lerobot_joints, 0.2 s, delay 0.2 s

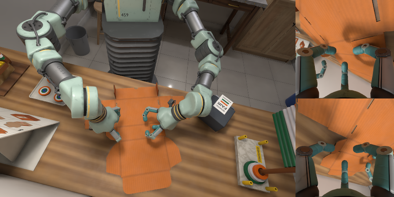R joints 92 22 -92 59 -109 99 98, 633 -131 59, 1 21 -98, 2 98 21, 49, tips 0 -35 134, 27 15 133, -27 15 133. L joints 77 17 -72 56 -102 86 97, 635 12 36, 0 -62 -78, 0 78 -62, 46, tips 0 30 133, 27 -16 133, -27 -16 133. Torso joints 256. Base. Camera 820 -80 633, -47 16 -87, 14 98 11
{"right_j1.pos": 91.7, "right_j2.pos": 21.8, "right_j3.pos": -91.7, "right_j4.pos": 59.3, "right_j5.pos": -109.1, "right_j6.pos": 98.8, "right_j7.pos": 97.6, "right_grip.pos": 35, "right_thumb_x.pos": 0.0, "right_thumb_y.pos": -35.3, "right_thumb_z.pos": 134.3, "right_index_x.pos": 27.0, "right_index_y.pos": 15.4, "right_index_z.pos": 132.8, "right_middle_x.pos": -27.2, "right_middle_y.pos": 15.5, "right_middle_z.pos": 132.9, "left_j1.pos": 76.8, "left_j2.pos": 17.3, "left_j3.pos": -71.5, "left_j4.pos": 55.7, "left_j5.pos": -101.8, "left_j6.pos": 86.0, "left_j7.pos": 96.7, "left_grip.pos": 32, "left_thumb_x.pos": 0.0, "left_thumb_y.pos": 30.4, "left_thumb_z.pos": 132.8, "left_index_x.pos": 27.0, "left_index_y.pos": -15.7, "left_index_z.pos": 132.8, "left_middle_x.pos": -27.0, "left_middle_y.pos": -15.7, "left_middle_z.pos": 132.9, "t1.pos": 256.5, "forward.pos": 0.0, "left.pos": 0.0, "turn_left.pos": 0.0}

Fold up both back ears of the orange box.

{"right_j1.pos": 86.8, "right_j2.pos": 21.1, "right_j3.pos": -84.1, "right_j4.pos": 59.1, "right_j5.pos": -103.8, "right_j6.pos": 92.8, "right_j7.pos": 99.0, "right_grip.pos": 31, "right_thumb_x.pos": 0.0, "right_thumb_y.pos": -26.3, "right_thumb_z.pos": 134.3, "right_index_x.pos": 26.7, "right_index_y.pos": 15.9, "right_index_z.pos": 132.8, "right_middle_x.pos": -26.7, "right_middle_y.pos": 15.9, "right_middle_z.pos": 132.8, "left_j1.pos": 75.5, "left_j2.pos": 16.8, "left_j3.pos": -70.9, "left_j4.pos": 54.7, "left_j5.pos": -100.8, "left_j6.pos": 85.2, "left_j7.pos": 95.3, "left_grip.pos": 34, "left_thumb_x.pos": 0.0, "left_thumb_y.pos": 32.7, "left_thumb_z.pos": 134.1, "left_index_x.pos": 27.2, "left_index_y.pos": -15.9, "left_index_z.pos": 133.0, "left_middle_x.pos": -27.2, "left_middle_y.pos": -15.9, "left_middle_z.pos": 133.0, "t1.pos": 255.8, "forward.pos": 0.0, "left.pos": 0.2, "turn_left.pos": 0.1}
